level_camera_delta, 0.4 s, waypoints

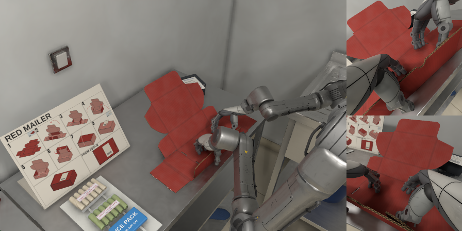R 220 957 1027, -26 88 -40, -79 5 61, 56, tips 13 16 134, 25 88 136, 7 89 135, -12 89 131. L 161 982 918, 10 99 5, 55 -2 -83, 78, tips 11 -4 134, 25 -94 135, 7 -101 134, -11 -90 131. Base. Camera 1001, 0 64 77, 100 -1 0

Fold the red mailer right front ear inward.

R499498518505500501503t499497499i500500500m500500500r500500500 L501506499498500498495t500499500i500500500m500506501r500501500 B500500500
